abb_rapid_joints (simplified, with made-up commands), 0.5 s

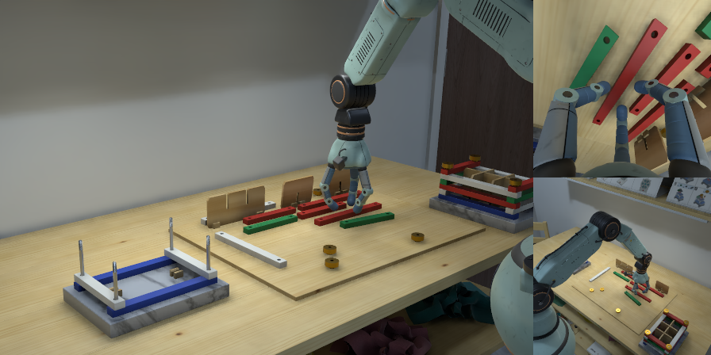R joints 12 51 85 1 39 -10, 550 -123 35, 0 0 -100, 100 -5 0, 40, tips 0 -28 146, 25 14 147, -24 14 146. Torso joints 308. Base. Camera -398 964 514, 72 -64 -28, -66 -75 1
MoveAbsJ [12.1,50.9,85.3,1.3,38.6,-10.4], v10, fine, tool0;
g_MoveTo 40.5;
Set_thumb [0.0,-28.0,146.3];
Set_index [24.7,14.5,147.0];
Set_middle [-24.5,13.8,146.3];
Set_torso [308.1];
Set_base [0.0,0.0,0.0];

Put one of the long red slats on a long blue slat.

MoveAbsJ [12.2,52.1,85.2,1.3,37.5,-10.5], v30, fine, tool0;
Set_index [24.6,14.5,147.1];
Set_middle [-24.6,13.8,146.2];
